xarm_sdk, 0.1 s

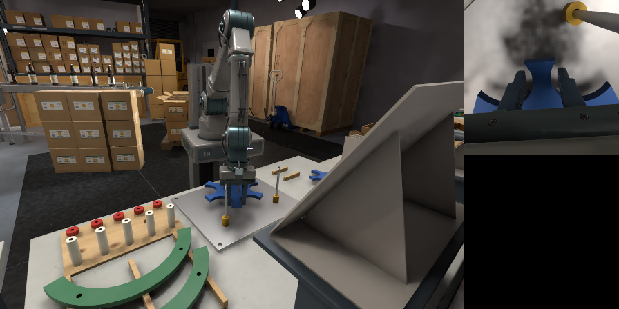R 485 -63 46, -1 0 -100, -27 -96 0, 40. Base. Camera 1098 -338 470, -86 36 -36, 38 93 2
arm.set_servo_cartesian([485.0, -62.8, 45.7, 179.9, 0.4, -15.6])
arm.set_gripper_position(306)
base.move(0.0, 0.0, 0.0)

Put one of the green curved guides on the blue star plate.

arm.set_servo_cartesian([484.6, -63.3, 61.1, 179.9, 0.4, -15.9])
base.move(-0.1, 0.0, 0.0)
